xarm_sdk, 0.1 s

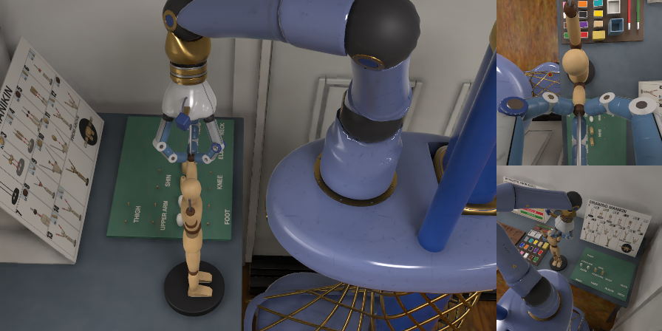R 370 67 336, -2 32 -95, 84 -51 -19, 14, tips 0 -16 132, 13 8 132, -13 7 132. Base. Camera 315 808 1160, -4 -66 -75, -100 1 5
arm.set_servo_cartesian([370.1, 67.0, 335.8, -168.6, -14.9, 55.8])
arm.set_gripper_position(86)
arm.move_thumb(0.0, -16.0, 132.0)
arm.move_index(12.9, 7.7, 132.2)
arm.move_middle(-12.7, 7.0, 132.4)
base.move(0.0, 0.0, 0.0)

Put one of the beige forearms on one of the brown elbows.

arm.set_servo_cartesian([370.5, 66.2, 338.6, -168.6, -14.9, 55.8])
arm.set_gripper_position(123)
arm.move_thumb(0.0, -18.0, 132.0)
arm.move_index(16.2, 10.3, 132.1)
arm.move_middle(-15.7, 9.0, 132.4)
